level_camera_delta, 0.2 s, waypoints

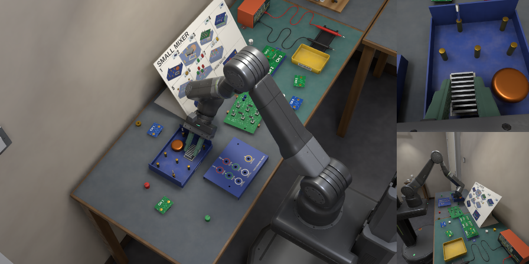R -120 1620 941, -38 72 -59, -84 0 55, 29. Base. Camera 1652, -5 85 53, 100 6 0

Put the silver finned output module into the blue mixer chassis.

R500500500500500500515 B500500500
